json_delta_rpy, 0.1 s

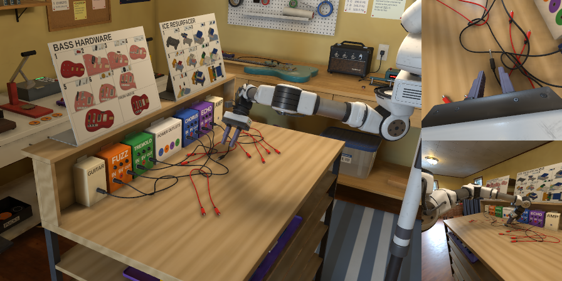R 813 57 909, 7 61 -79, 99 -10 1, 30. Base. Camera 113 1501 1600, 44 -81 -39, -87 -49 3

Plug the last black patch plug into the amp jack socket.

{"arm": {"position": {"x": 0.5, "y": 2.3, "z": -1.0}}}
